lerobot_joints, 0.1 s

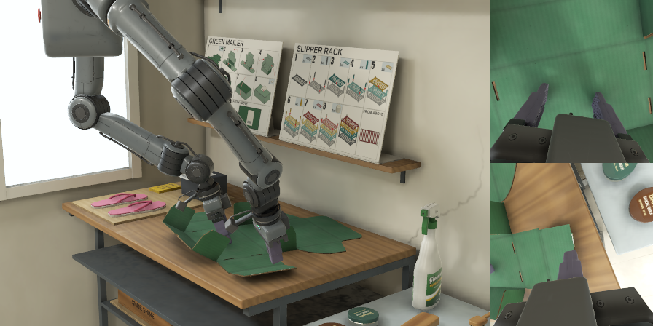R joints 43 45 -94 83 -23 -16 101, 431 -213 62, 25 31 -92, 18 -95 -26, 0. L joints -10 6 -30 82 10 -51 11, 368 98 19, 34 -6 -94, -19 -98 0, 75. Torso joints 681. Base. Camera -11 -1869 695, 21 95 -23, 98 -22 0
{"right_j1.pos": 42.5, "right_j2.pos": 45.2, "right_j3.pos": -93.5, "right_j4.pos": 82.5, "right_j5.pos": -23.4, "right_j6.pos": -15.5, "right_j7.pos": 100.9, "right_grip.pos": 0, "left_j1.pos": -10.0, "left_j2.pos": 6.2, "left_j3.pos": -30.3, "left_j4.pos": 82.1, "left_j5.pos": 10.3, "left_j6.pos": -51.0, "left_j7.pos": 10.9, "left_grip.pos": 79, "t1.pos": 681.0, "forward.pos": 0.0, "left.pos": 0.0, "turn_left.pos": 0.0}

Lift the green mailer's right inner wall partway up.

{"right_j1.pos": 41.1, "right_j2.pos": 45.3, "right_j3.pos": -92.9, "right_j4.pos": 77.4, "right_j5.pos": -21.5, "right_j6.pos": -7.3, "right_j7.pos": 99.1, "right_grip.pos": 0, "left_j1.pos": -9.8, "left_j2.pos": 6.0, "left_j3.pos": -30.2, "left_j4.pos": 81.3, "left_j5.pos": 10.2, "left_j6.pos": -50.4, "left_j7.pos": 11.0, "left_grip.pos": 79, "t1.pos": 681.0, "forward.pos": -0.1, "left.pos": -0.1, "turn_left.pos": 0.0}
